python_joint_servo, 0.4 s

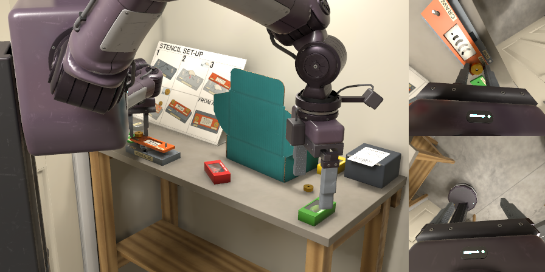R joints -22 136 22 120 -61 31 146, 418 -293 322, 0 0 -100, 0 -100 0, 110. L joints -3 22 53 81 69 -107 147, 200 645 61, 0 1 -100, -100 1 0, 35. Torso joints 907. Base. Camera 91 -1088 753, 17 91 -38, 98 -19 -1
right.servo_j([-0.388, 2.366, 0.390, 2.091, -1.057, 0.549, 2.555])
right.gripper.move(0.110)
left.servo_j([-0.060, 0.389, 0.918, 1.407, 1.211, -1.868, 2.557])
left.gripper.move(0.035)
torso.move(0.907)
base.move(0.000, 0.000, 0.000)

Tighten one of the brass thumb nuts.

right.servo_j([-0.390, 2.367, 0.391, 2.090, -1.057, 0.549, 2.555])
left.servo_j([-0.053, 0.380, 0.929, 1.410, 1.172, -1.859, 2.493])
left.gripper.move(0.020)
